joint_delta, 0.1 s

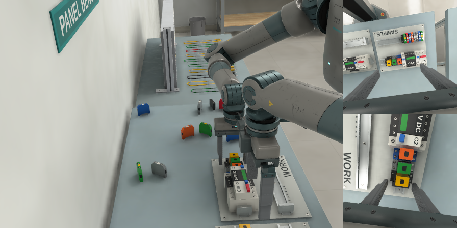R joints 51 39 -85 127 -126 92 6, 400 -151 33, 0 0 -100, 98 -18 0, 76. L joints 96 56 -100 127 89 -84 60, 484 275 247, 0 0 -100, 17 98 0, 128. Torso joints 856. Base. Camera 766 928 834, -13 -87 -47, -98 18 -6

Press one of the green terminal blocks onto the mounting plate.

R519505514524529521511500 L500500500500499500500500 B500500500
